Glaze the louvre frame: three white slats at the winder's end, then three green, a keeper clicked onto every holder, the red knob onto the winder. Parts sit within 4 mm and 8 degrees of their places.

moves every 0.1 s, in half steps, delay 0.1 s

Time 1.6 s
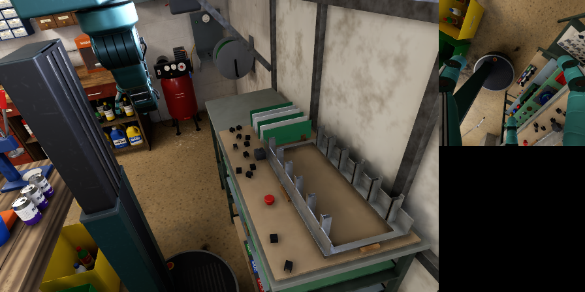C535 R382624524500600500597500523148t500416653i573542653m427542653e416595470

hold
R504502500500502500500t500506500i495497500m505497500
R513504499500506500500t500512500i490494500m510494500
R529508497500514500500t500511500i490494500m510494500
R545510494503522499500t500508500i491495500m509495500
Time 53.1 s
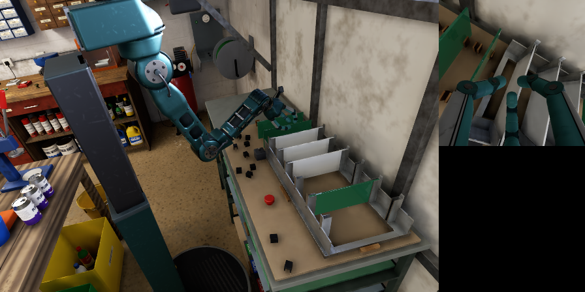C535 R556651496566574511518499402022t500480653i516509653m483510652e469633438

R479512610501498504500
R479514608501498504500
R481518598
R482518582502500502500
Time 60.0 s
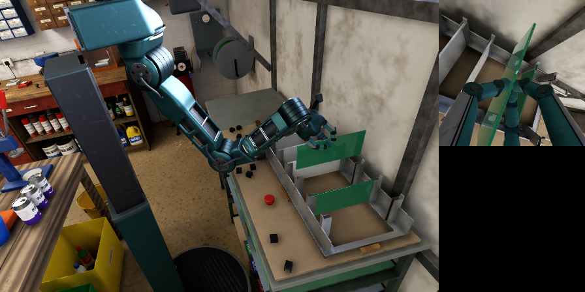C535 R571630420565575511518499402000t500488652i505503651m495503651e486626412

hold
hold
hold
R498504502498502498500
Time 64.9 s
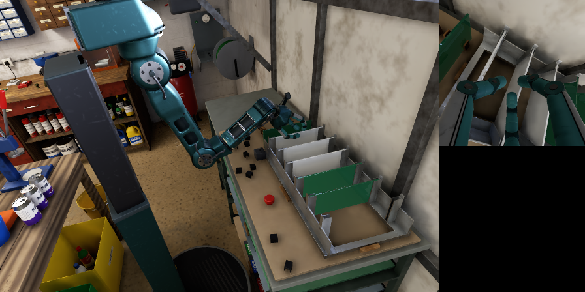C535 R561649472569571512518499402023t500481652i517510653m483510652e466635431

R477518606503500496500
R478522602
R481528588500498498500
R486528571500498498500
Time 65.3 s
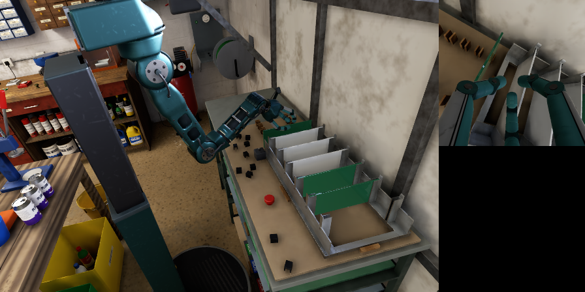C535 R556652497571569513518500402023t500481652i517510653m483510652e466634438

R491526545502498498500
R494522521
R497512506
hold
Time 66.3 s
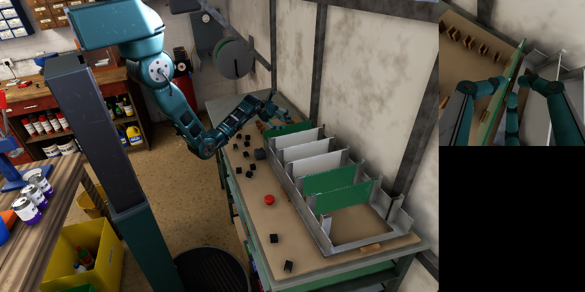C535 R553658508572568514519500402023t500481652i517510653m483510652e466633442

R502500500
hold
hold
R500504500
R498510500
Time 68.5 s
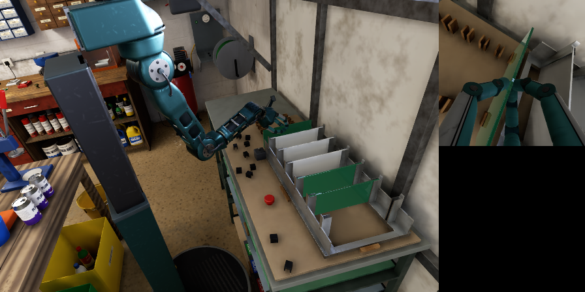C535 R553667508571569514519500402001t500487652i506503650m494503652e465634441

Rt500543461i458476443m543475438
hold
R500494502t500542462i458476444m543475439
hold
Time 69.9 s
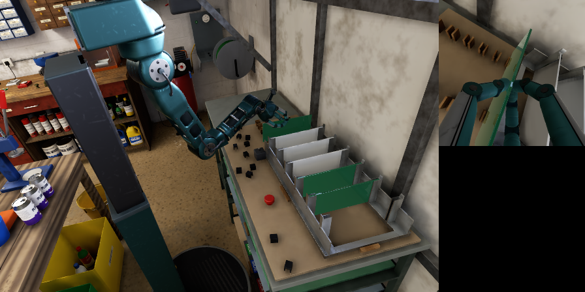C535 R553659508571569514519500402000t500488651i505503649m495503651e466633442

R507410465500500498500
R512420439
R516430418500500498500
R519444404
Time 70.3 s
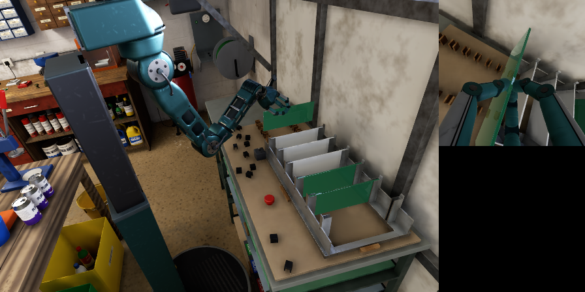C535 R554638501572568514519500402000t500488651i505503649m495503651e470632442

R520456396500500498500
R521468392
R521476390
R521484390500502500500
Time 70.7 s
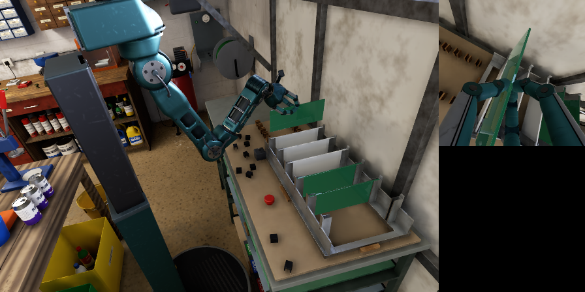C535 R559628480573567515520501402000t500488651i505503649m495503651e473632436

R524488388
R524492388
R522496388
R521500390498502500500
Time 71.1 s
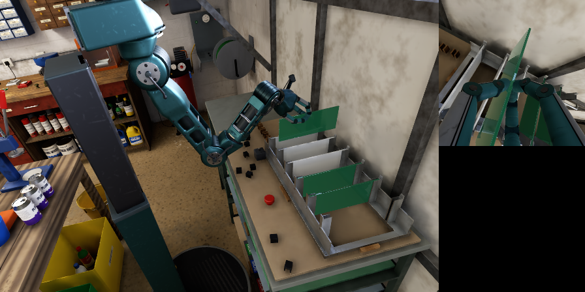C535 R564626456573567515519501402000t500488651i505503649m495503651e477632427

R521500390
R521500390
R521500390
R522500388
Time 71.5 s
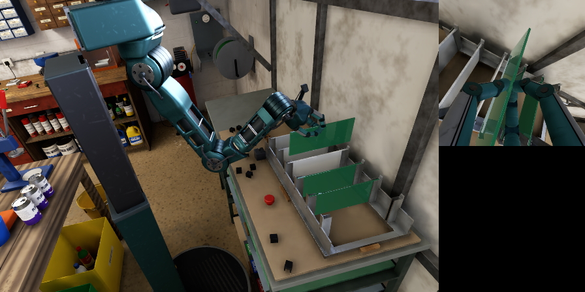C535 R568626435573567514519500402000t500488651i505503649m495503651e480630417

R522500388
R521502390
R521502390
R521504390498502500500
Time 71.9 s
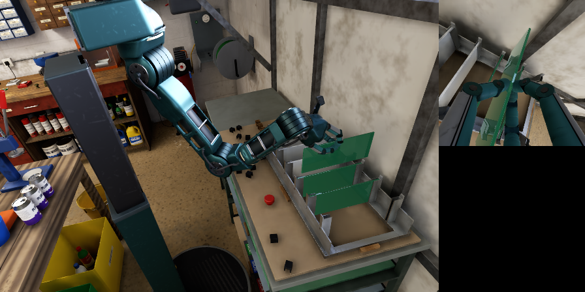C535 R573627409573567514519500402000t500488651i505503649m495503651e485625406

R521506390
R518510398
R515514411
R513514433
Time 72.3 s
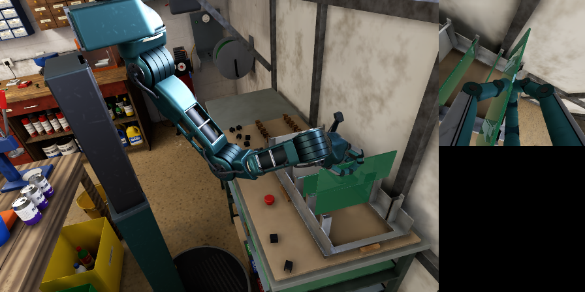C535 R577628388573567513518500402000t500488651i505503649m495503651e490618394

R508512459
R502508480
R499504494
hold
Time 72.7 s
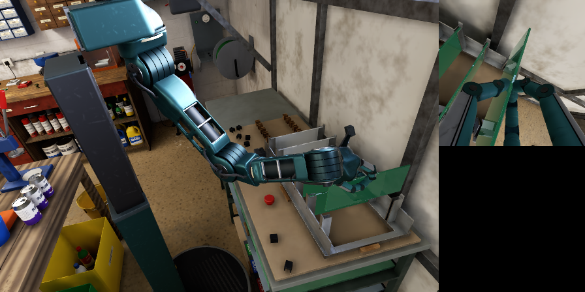C535 R580632375573567513518500402000t500488651i505503649m495503651e491614388

hold
hold
hold
R500500502
hold
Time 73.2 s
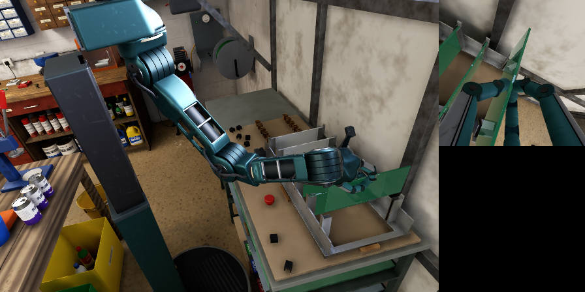C535 R580632375573567513518499402000t500488651i505503649m495503651e491614388

hold
hold
R496506499499502496500
R496514499499504494500
R496520499
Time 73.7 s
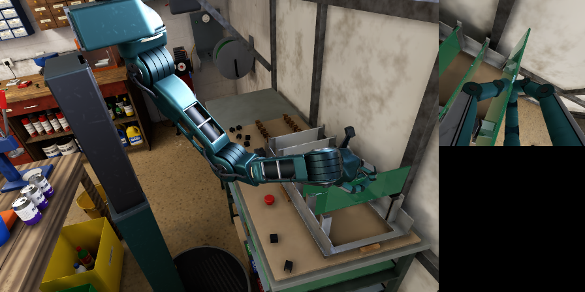C535 R580632375574567512517499402000t500488651i505503649m495503651e491615389

R500522500500502498500
R500530500
R498534500
R498540500
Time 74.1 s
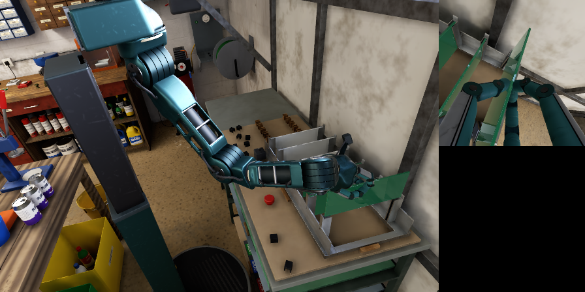C535 R580638375575565511516499401000t500488651i505503649m495503651e489617390

R498550500
R500560502
R500566502
R498564502
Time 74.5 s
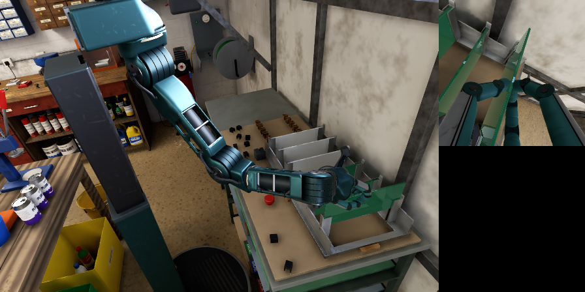C535 R580649375575565511516499401000t500488651i505503649m495503651e487619391

R498556500
R498540500
R500526500t500534475i464479461m538478458
R500512500t500513493i485491490m516491489
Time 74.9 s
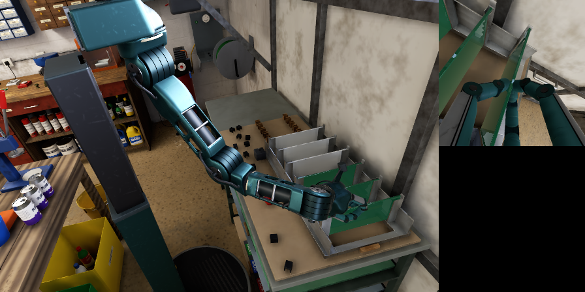C535 R580660375575565511516499401000t500488651i505503649m495503651e487619391

Rt500499500i500500501m500500501
Rt500499500i501500500m499500500
Rt500499499i501501499m499500499
R500502502t500499499i501501499m499500499
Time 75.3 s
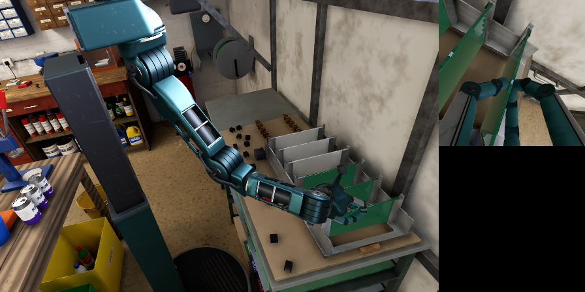C535 R580663374575565511515498401004t500485652i507504651m493504653e487619391

Rt500496499i505503500m495503499
Rt500494500i507504501m490506500
Rt500495501i508505502m489506500
R500494500t500495501i508504502m492505501
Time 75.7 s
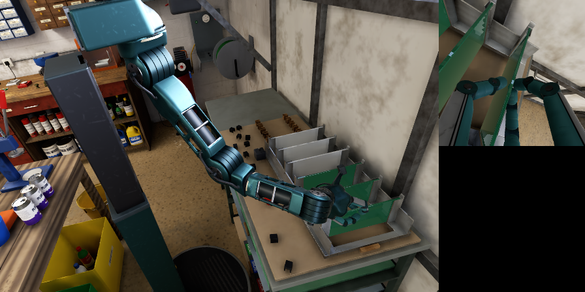C535 R580663375575565511516498401013t500481651i511506650m489507651e487619391

R500484500t500495501i508504501m494504501
R500468500t500497501
R500452500t500499500
R497446504
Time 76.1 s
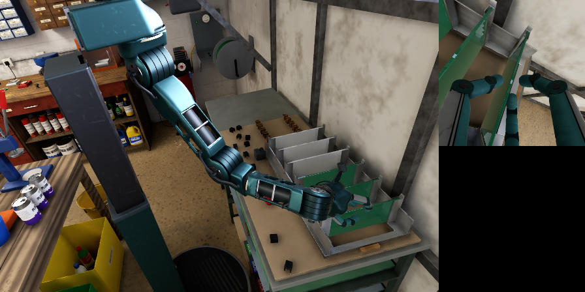C535 R580659375575565511515499401031t500475652i520511652m480512652e487619391

R492450509504502503500
R478462518509508504500
R463472534517512507500
R446480548526518511500
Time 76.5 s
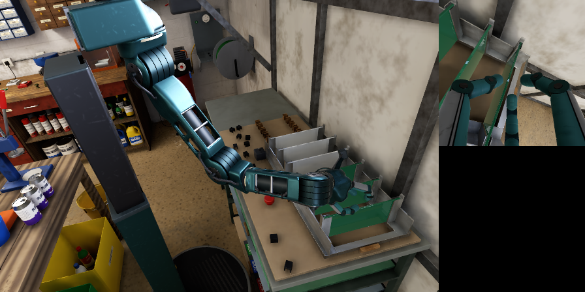C535 R578649376574566511513502401033t500475652i521512652m479512652e485621393

R433484560532522514500
R424492567536526515500
R421498568537526517500
R421506570537528517500
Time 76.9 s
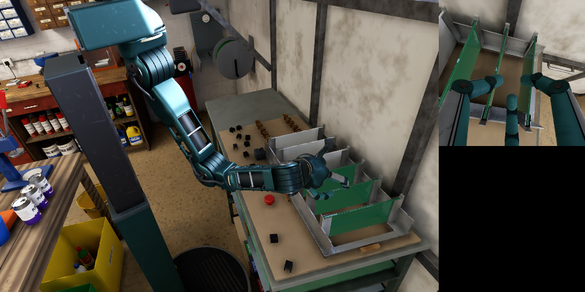C535 R566646387570570514499520402033t500475652i521512652m479512652e473630402

R423512569535528519500
R423520569535528519500
R426528567535530519500
R430540568535532521500
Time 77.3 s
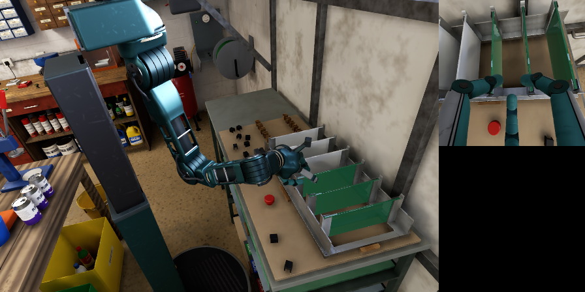C535 R547648403563575520472546416033t500475652i521512652m479512652e457637415

R434552565532532523500
R441560560530530522500
R453564554529530520500
R463562546525528519500
